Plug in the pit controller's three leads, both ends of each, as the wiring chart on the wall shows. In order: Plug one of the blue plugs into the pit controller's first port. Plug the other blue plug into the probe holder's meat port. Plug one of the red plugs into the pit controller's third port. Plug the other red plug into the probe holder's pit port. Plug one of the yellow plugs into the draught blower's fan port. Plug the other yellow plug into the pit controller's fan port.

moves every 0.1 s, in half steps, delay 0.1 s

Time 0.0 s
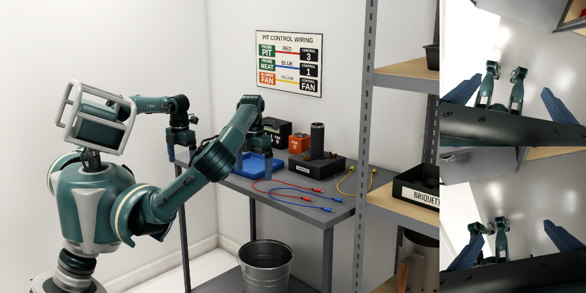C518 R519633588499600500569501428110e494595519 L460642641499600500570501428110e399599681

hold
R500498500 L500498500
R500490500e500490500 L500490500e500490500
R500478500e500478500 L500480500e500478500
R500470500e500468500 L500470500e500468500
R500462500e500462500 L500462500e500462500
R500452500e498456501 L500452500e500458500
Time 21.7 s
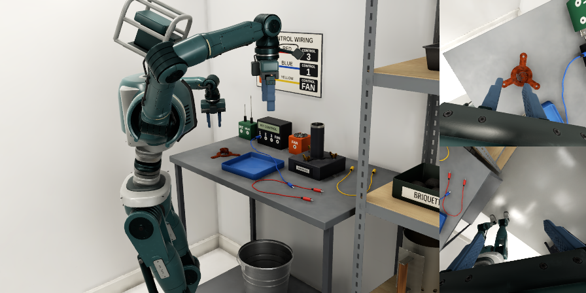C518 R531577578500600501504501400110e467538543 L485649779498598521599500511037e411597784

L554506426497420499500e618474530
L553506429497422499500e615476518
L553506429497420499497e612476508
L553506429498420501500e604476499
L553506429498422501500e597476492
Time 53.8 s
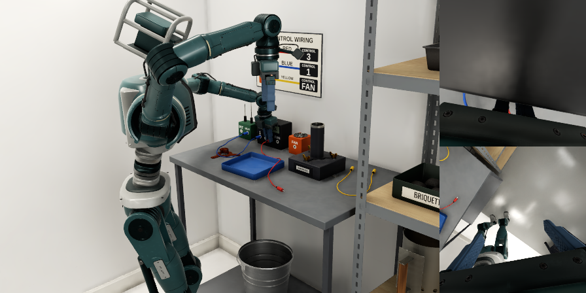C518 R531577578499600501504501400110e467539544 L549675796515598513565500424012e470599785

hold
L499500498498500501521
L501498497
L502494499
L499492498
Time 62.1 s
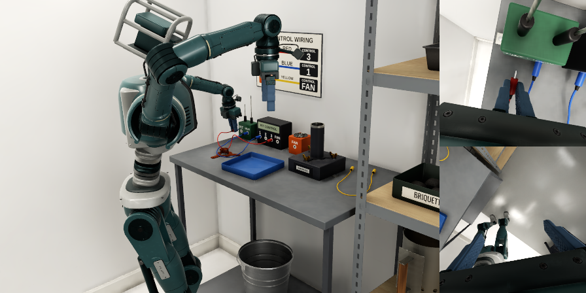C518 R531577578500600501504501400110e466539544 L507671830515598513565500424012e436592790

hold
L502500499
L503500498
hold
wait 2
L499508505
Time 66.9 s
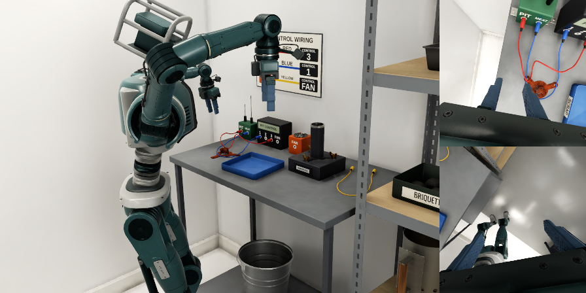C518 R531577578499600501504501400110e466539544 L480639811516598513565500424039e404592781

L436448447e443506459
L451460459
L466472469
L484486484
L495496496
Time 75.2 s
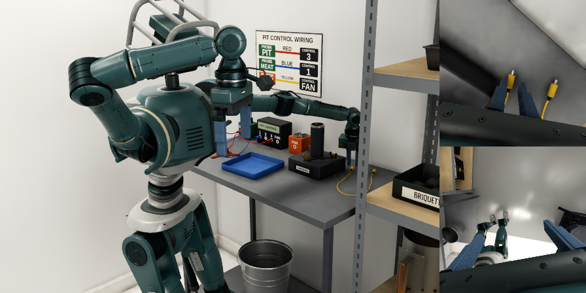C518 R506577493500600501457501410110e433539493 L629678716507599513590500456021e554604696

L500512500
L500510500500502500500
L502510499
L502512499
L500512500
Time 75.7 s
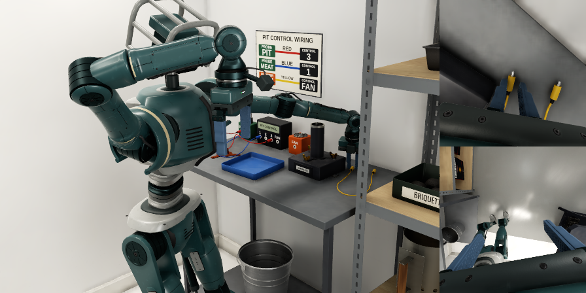C518 R506577493500600501457501410110e433539493 L630681715507599513589500455021e555606695

L500512500
hold
hold
L500500500
hold
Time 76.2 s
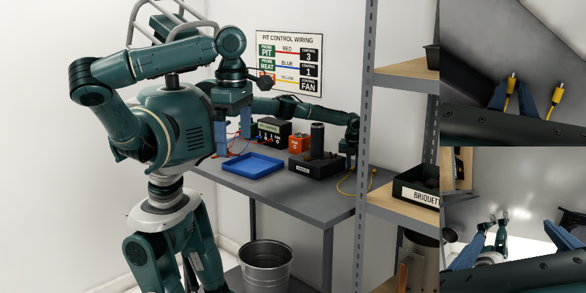C518 R506577493500600501457501410110e433539493 L630683715507599513589500455021e556607693

L500500500500500500479
hold
hold
hold
hold
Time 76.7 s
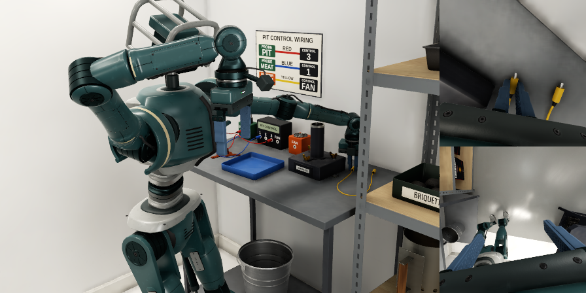C518 R506577493500600501457501410110e433539493 L630683715507599513589500455012e556607693

hold
L502480496
L505456488
L503432473
L497416455
L479422436
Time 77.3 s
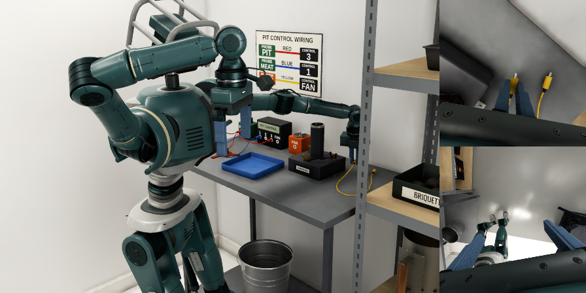C518 R506577493500600501457501410110e433539493 L630672711507599513589500455012e554603697

L459438419501502502500e466466545
L438460414501504502500e462472546
L417478414501506502500
L402490416498508501500
L398494421498510501500
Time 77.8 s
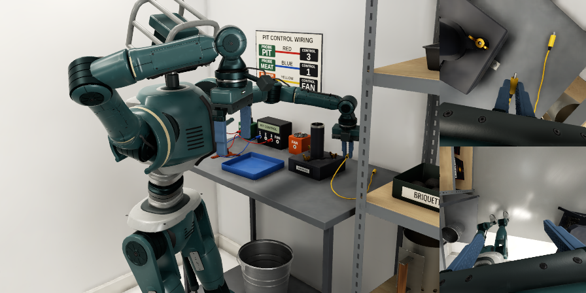C518 R506577493500600501457501410110e433538493 L615660689508599513588500452012e544595710

L390498435499510503500
L384500452499510503500
L376502478499510503500
L373502505499512503500
L374502523499510503500e406478546
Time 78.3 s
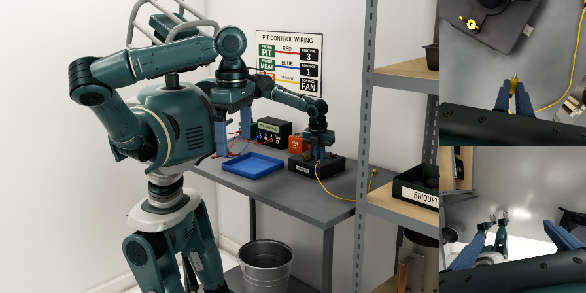C518 R506577493500600501457501410110e433538493 L584659677509599512583500444012e530591721

L375504532499510503500e390476542
L385506549498510501500
L397506573499510503500
L407506587499510503500e353458507
L417506595498510501500e353460491
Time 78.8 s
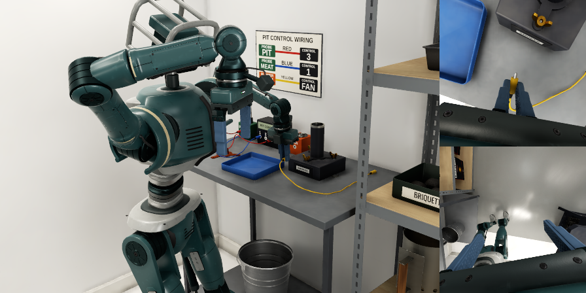C518 R506577493500600501457501410110e433539493 L553659690509599511577500436012e498583730

L435506603500510500500e377466480
L455508612500510500500e407472476
L482512622501510502500e449486484
L508514623501512502500e486500496
L531516619500512500500e516514507
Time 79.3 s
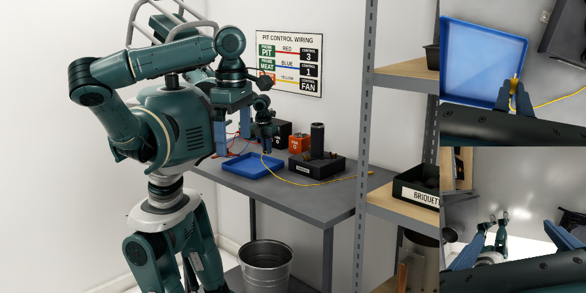C518 R506577493500600501457501410110e433539493 L541662720510599510571500429012e469575726

L547520616500510500500e541524515
L562524605502508499500e562532519
L576526594502506499500e578536519
L582526580
L576524566502502499500
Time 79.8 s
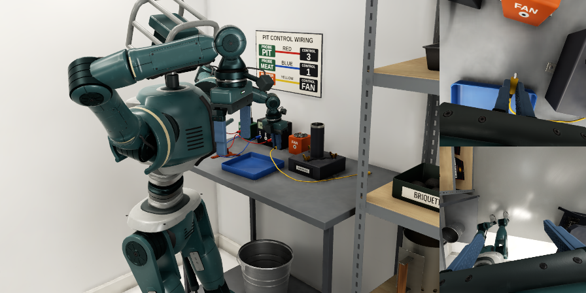C518 R506577493500600501457501410110e433539493 L556668750510599509565500424012e481582730

L562520550
L546514535
L527506519
hold
L502500499
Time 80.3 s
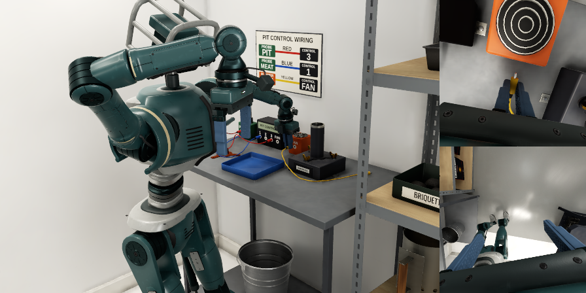C518 R506577493500600501457501410110e433539493 L568672761511599510565500424012e498587731

hold
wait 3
L500502500
hold
hold
hold
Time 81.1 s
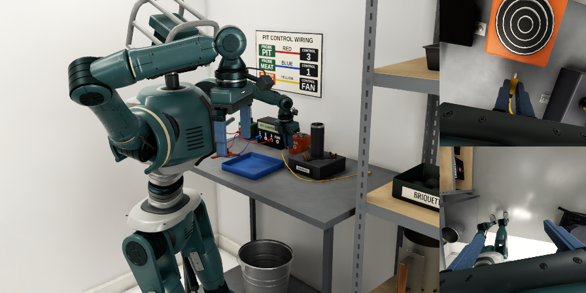C518 R506577493500600501457501410110e433538493 L568672760511599510565500424012e498587731

L500504504498500501500
L503508510
L503510512
L504510511
L505508513498502501500
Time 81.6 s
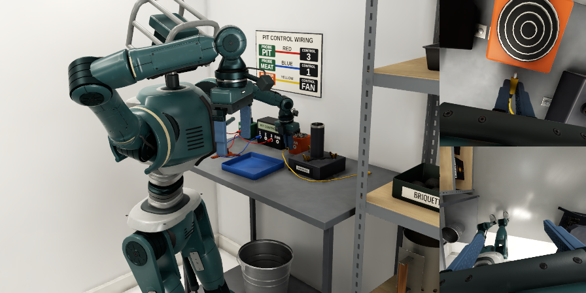C518 R506577493500600501457501410110e433538493 L568674762510599509565500424012e500588730

L510506513
L511504510
L508502509
L510500508
L510498508
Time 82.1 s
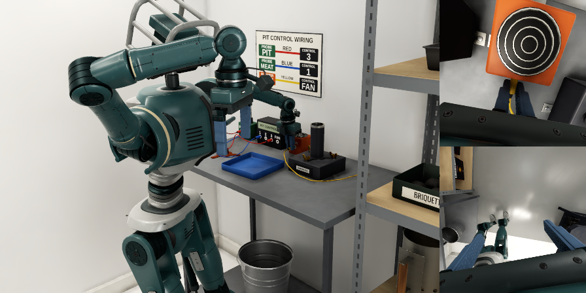C518 R506577493500600501457501410110e433538493 L571675765510599508564500424012e504590730

L511500507
L512500509
L511500507
hold
hold
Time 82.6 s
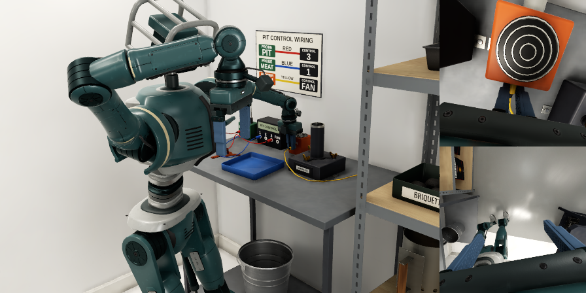C518 R506577492500600501457501410110e433538493 L571675766508599507564500424012e507590729

L515500510
L519500512
L521500516
L521500516
L520500514
hold
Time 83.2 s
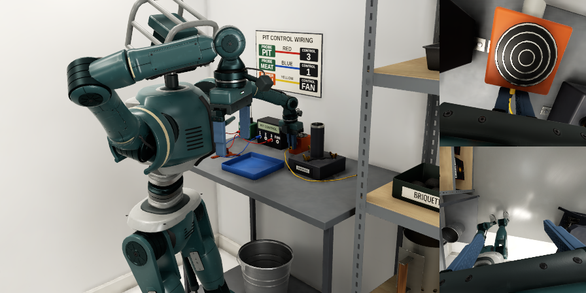C518 R506577492500600501457501410110e433538493 L572675767507600506564500423012e510591729

L515500510
L510500506
L505500501
L502500499
L502500499
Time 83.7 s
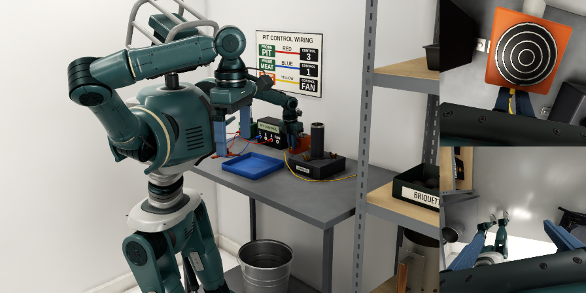C518 R506577493500600501457501410110e433538493 L572675767508599507564500423012e509591729

hold
L502500499
hold
L501500497499500498520
L501498497
hold
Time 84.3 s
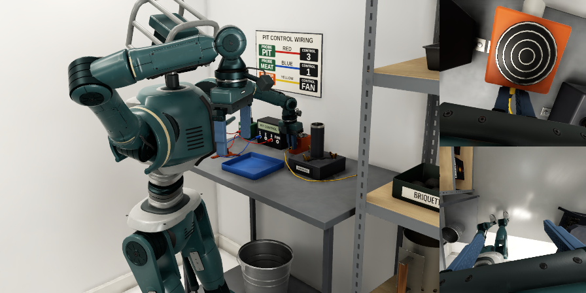C518 R506577493500600501457501410110e433538493 L573675767510599508565499424017e507590729

L498496501
L497494499
L494482497
L488464488
L477442472
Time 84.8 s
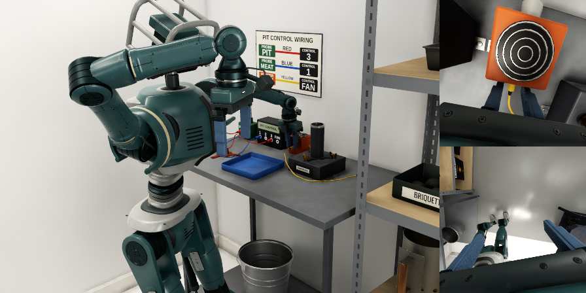C518 R506577493500600501457501410110e433538493 L572673766510599508564499424032e505590730

L464426454e425478507
L450430432503504501500
L446446413502506499500
L450460399500508500500
L459470392500510500500
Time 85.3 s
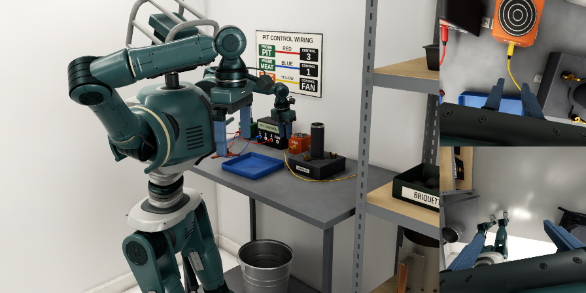C518 R506577493500600501457501410110e433538493 L562656751511599509563500422032e486583730

L479482385500512500500e468488493
L497490381499512498500e496496498
L512494379500512500500e521502504
L522496380500510500500
L542498387499512498500
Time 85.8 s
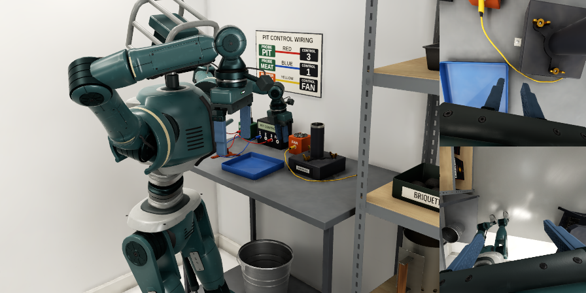C518 R506577493500600501457501410110e433539493 L558651720513599509554500416032e480579729

L560500397499512498500
L575500402501512497500
L584502414501512497500
L597506431499512498500
L606512451499510498500
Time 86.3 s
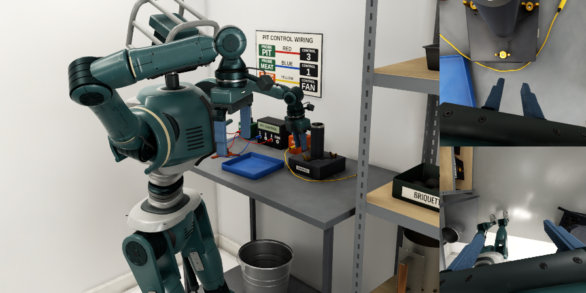C518 R506577493500600501457501410110e433538493 L575650693516598508545500411032e505583729

L614516465501512497500
L617520478501512497500
L616524496501512497500
L616528515501512497500
L609534536501510497500
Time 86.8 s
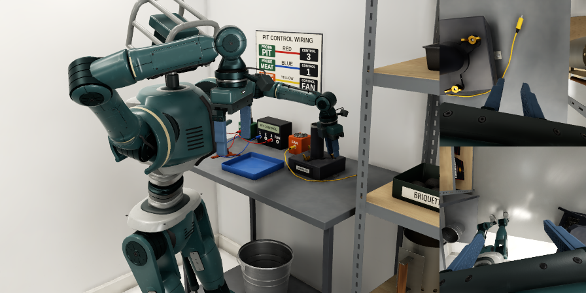C518 R506577493500600501457501410110e433539493 L606655685517598506535500406032e532592719

L601538550501506497500e554520454
L584542552500504496500e546518456
L568542548e545518457
L546540538
L531530528
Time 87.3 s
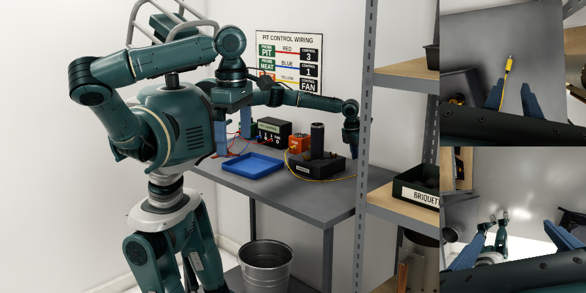C518 R506577493500600501457501410110e433539493 L630666695519598505530499405032e548598706

L515518517
hold
L499500503
hold
hold
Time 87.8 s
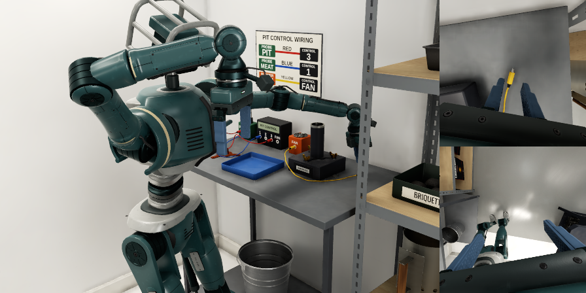C518 R506577493500600501457501410110e433539493 L634670699520598505530499405032e551601703

hold
L502518503501502502500
L502536503501504502500
L502546503
L501548502500502500500
